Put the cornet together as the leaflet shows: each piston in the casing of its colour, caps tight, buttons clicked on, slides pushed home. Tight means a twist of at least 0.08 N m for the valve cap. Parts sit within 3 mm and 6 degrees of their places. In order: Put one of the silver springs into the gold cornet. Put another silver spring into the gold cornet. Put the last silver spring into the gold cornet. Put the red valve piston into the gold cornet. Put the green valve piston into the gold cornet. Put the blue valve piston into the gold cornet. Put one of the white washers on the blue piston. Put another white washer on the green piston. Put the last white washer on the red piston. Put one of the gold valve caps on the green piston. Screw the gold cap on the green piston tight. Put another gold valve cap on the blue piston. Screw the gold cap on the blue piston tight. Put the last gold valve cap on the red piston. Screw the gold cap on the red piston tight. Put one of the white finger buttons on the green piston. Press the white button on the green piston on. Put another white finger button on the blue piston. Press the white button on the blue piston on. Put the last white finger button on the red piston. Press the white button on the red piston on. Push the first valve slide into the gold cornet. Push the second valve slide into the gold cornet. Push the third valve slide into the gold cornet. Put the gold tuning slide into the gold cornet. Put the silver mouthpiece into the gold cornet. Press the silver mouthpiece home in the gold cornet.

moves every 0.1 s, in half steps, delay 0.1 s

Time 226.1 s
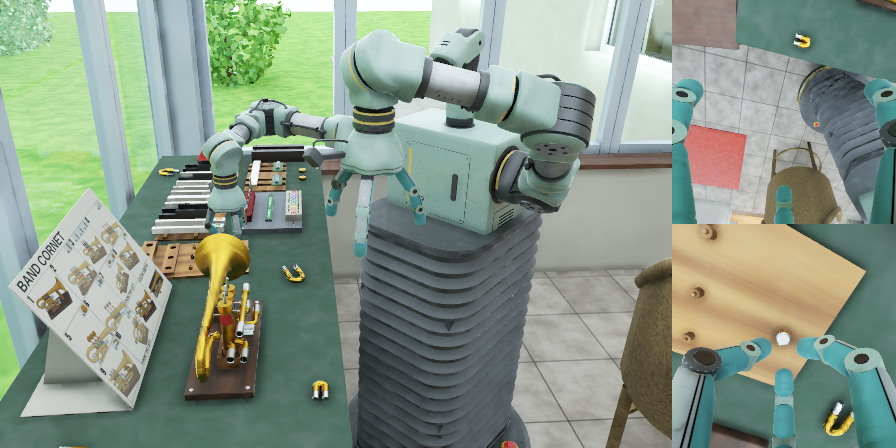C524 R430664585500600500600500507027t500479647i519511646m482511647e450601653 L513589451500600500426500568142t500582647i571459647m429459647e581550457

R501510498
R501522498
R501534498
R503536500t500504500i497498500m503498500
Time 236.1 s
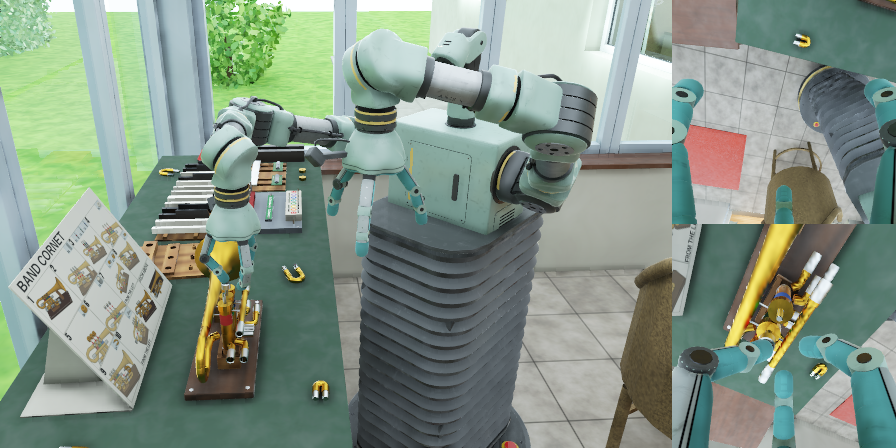C524 R453631482497600499600503506029t500480644i521512646m479512647e453577553 L513589451500600500426500568142t500582647i571459647m429459647e581550457

R506520502
R506502502t500488505
R506486502t500488505
R503476503
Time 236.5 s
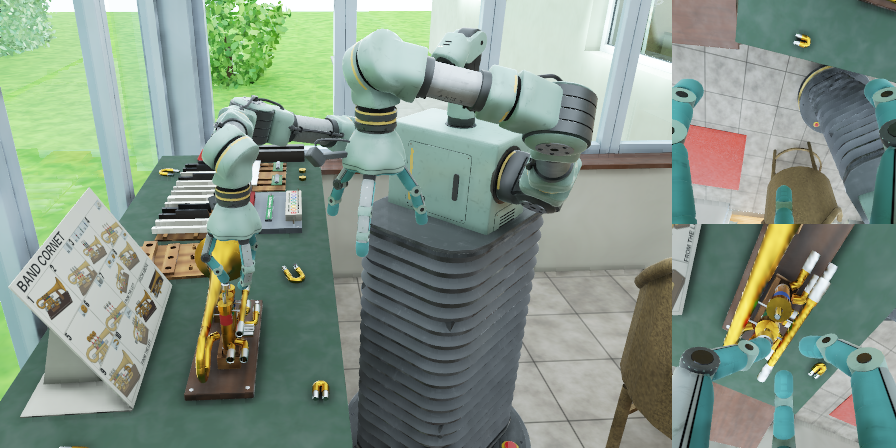C524 R454631482498600499600502506031t500477647i521512646m479512647e453577552 L514589451500600500426500568142t500582647i571459647m429459647e581550457

R498472511t500503500i498499500m503498499
R493476529t500508497m502499500
R483482552498502499500t500509497
R471486578
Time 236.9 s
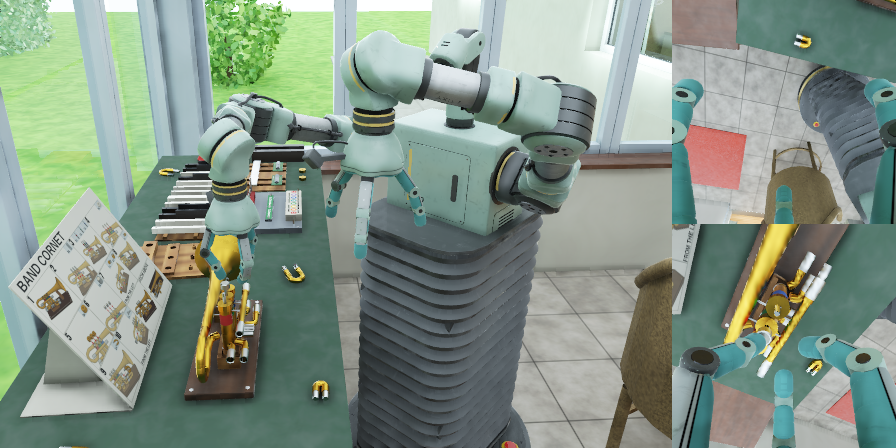C524 R454628483500600500600500506030t500475648i520511646m481511646e453574554 L513589451500600500426500568142t500582647i571459647m429459647e581550457

R461486599500504500500
R456488610500506500500
R461490602
R468490581501504498500
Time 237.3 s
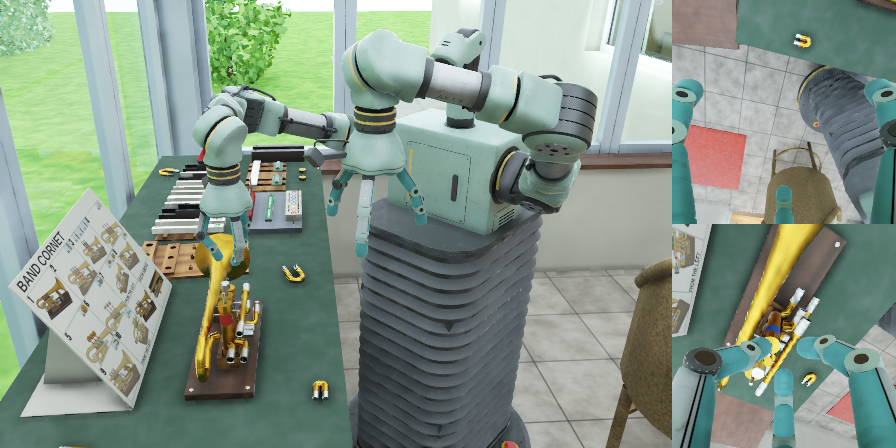C524 R448626497500600500600500504027t500478647i519511646m481511647e446573568 L513589451500600500426500568142t500582647i571459647m429459647e581549457

R481492555
hold
hold
hold
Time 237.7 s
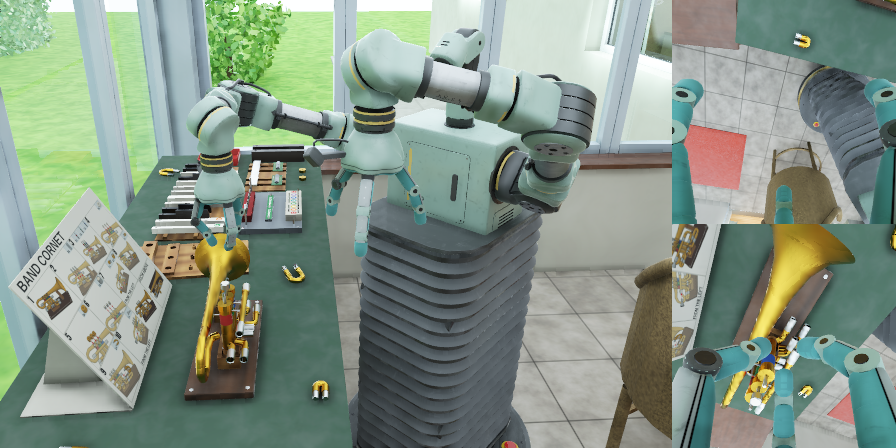C524 R444625508501600500600499502027t500478647i519511646m481511647e442573578 L513589451500600500426500568142t500582647i571459647m429459647e581549457

R502498501
hold
B500500501
B498498509
B496496523
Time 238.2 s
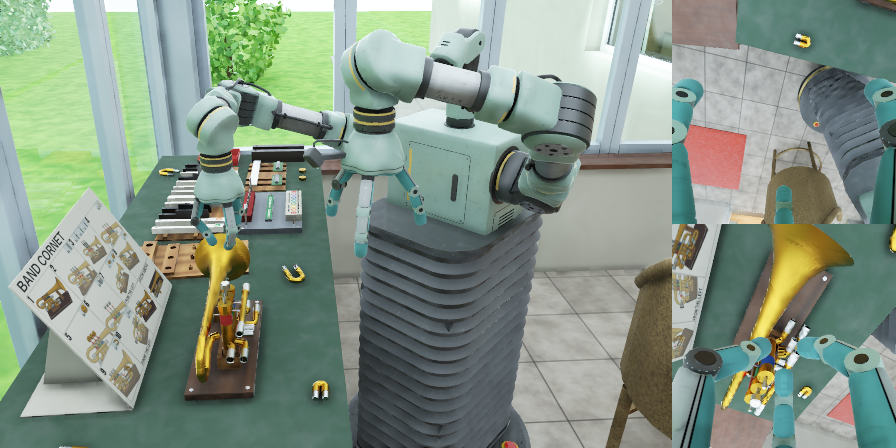C524 R444625508501600500600499503027t500478647i519511646m481511647e442573578 L513589451500600500426500568142t500582647i571459647m429459647e581550457

B493493541
B490490555
B488488565
B488487569
